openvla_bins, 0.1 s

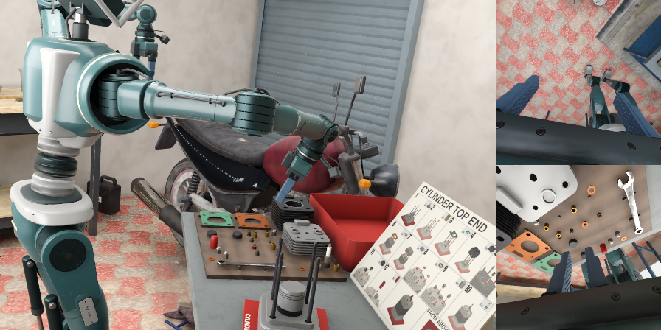R 89 82 1391, -48 82 30, -18 24 -95, 21. L -358 -300 1806, -11 96 26, 56 28 -78, 110. Base. Camera 592, 12 -96 -26

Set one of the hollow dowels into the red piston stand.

125 142 132 127 128 129 49 128 128 128 128 128 128 255 128 128 128
